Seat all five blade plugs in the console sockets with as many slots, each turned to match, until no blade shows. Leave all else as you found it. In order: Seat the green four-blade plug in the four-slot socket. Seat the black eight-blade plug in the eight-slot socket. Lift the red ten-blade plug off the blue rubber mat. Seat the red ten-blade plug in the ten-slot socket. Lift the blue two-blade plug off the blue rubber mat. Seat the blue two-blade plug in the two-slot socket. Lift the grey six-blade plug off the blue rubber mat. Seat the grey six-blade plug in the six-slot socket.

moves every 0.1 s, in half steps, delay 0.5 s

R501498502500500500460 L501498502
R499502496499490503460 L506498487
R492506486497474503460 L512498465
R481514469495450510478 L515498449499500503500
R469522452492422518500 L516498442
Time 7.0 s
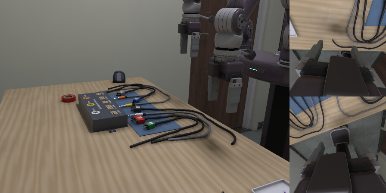C518 R541541511500600500475500597094e587451552 L552565423500600500476500597094e595464454

R462528440492404524500 L513498456
R460530434496394527500
R457530433500392532500
R457530433501392536500
R459530432507392540500
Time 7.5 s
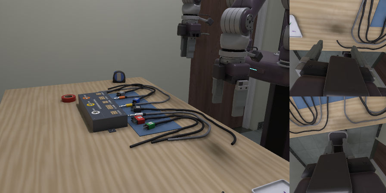C518 R537544505493600496443500582032e585453548 L554566414499600500476500597094e597465449

R458530430510394543500
R458530430513396546500
R457532433517398549500
R457530433522400552500
R458530430525402555500
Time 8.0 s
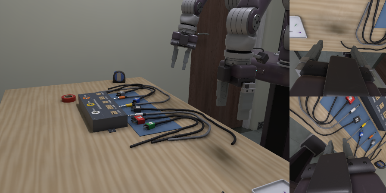C518 R526553487476595482403476500032e580461539 L555565411499600500476500597094e597466448

R458530430529406558500
R459530432532408561500
R458530430534412562500
R459530432537416563500
R462538440536428559500
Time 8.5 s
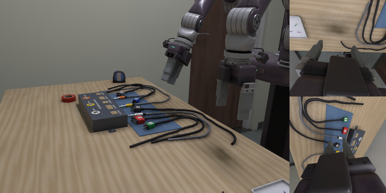C518 R516560470461587471449453428032e576470532 L555566411499600500476500597094e597466448

R469550452529444549500
R481554469519464533500
R492548484509482518500
R498530494
R500512500499498503500
